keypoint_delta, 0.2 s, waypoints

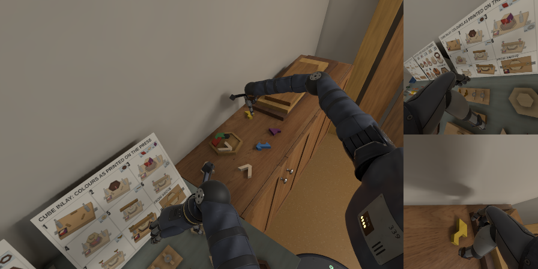R 225 774 1072, 22 98 1, -6 0 100, 51, tips 15 2 124, 15 92 126, 6 44 75, -10 40 66, -21 39 60. L -111 596 277, 0 100 0, 99 0 -10, 96, tips 15 12 123, 21 -106 124, 4 -106 125, -13 -107 122, -28 -104 102. Camera 1651, -5 66 75, 100 8 0

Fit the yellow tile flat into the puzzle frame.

R501503502499499505500499496t500500500i500500499m500500500r500500500l500500500 L501499501
